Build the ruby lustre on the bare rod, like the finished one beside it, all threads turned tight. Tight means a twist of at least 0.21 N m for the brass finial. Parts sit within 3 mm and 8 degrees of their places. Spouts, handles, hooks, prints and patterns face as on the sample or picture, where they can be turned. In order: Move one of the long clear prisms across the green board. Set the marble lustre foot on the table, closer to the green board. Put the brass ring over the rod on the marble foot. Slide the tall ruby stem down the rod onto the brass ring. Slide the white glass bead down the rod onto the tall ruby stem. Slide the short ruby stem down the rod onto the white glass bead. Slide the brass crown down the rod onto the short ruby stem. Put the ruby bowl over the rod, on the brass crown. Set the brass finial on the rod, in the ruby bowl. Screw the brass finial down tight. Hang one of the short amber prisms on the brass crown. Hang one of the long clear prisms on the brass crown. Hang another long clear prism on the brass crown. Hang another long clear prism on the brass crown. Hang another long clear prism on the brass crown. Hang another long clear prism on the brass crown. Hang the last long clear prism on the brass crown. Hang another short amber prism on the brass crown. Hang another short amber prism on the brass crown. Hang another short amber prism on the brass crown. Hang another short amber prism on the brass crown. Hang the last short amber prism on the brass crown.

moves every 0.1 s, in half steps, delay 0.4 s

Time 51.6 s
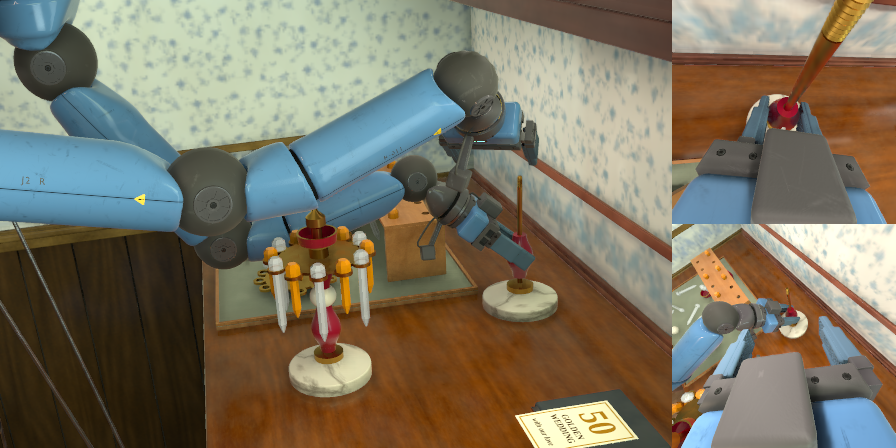C521 R552579520528561574594500465094e461563455 L570634550577564497495500400041e447612542

L500498500
hold
hold
hold
hold
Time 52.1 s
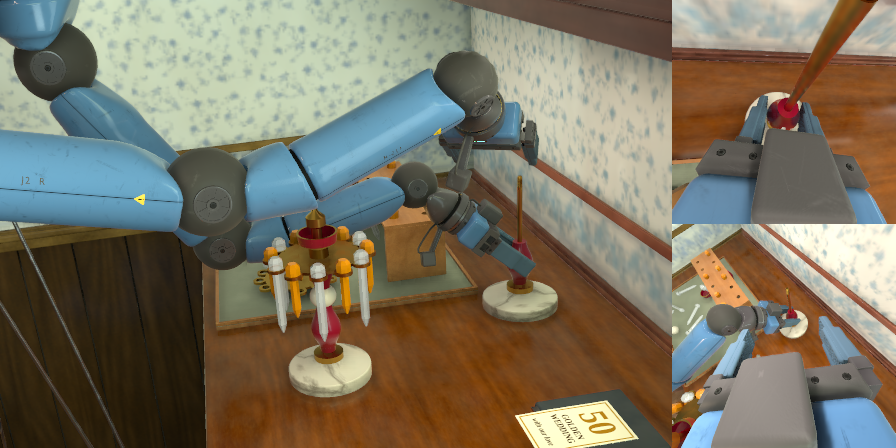C521 R552579520528561574594500465094e461563455 L570636550577564497496499400052e447612542

L494496499
L488490500
L478482502
L470474502
L456468503500496500500
L442466508500492500500
L431470514500486500500
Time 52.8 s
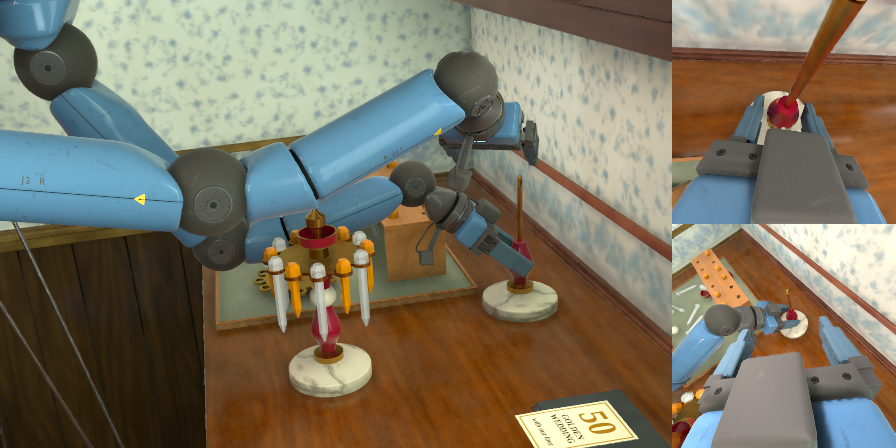C521 R552579520528561574594500465094e461563455 L569635550577564497496499400054e446613542

L422476518500478500500
L415482523500470502500
L410488529498466502500
L411494532498464500500
L411498536500462500500
